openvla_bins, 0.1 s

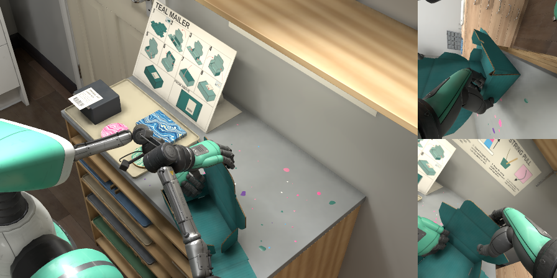R 7 76 1408, 24 55 80, 75 -62 20, 57, tips 15 11 125, 21 83 126, 4 83 125, -12 84 122, -28 85 110. L -51 139 1602, 54 39 75, -43 -63 64, 24, tips 15 -32 123, 20 -73 125, 4 -69 125, -13 -67 121, -27 -69 110. Base. Camera 2083, 1 -71 -70

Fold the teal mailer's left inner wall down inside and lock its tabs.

128 128 128 128 128 128 151 128 128 128 128 128 128 128 128 128 128 128 128 128 128 128 128 127 127 127 127 128 23 128 127 127 128 129 128 128 128 128 128 129 128 128 129 128 128 128 128
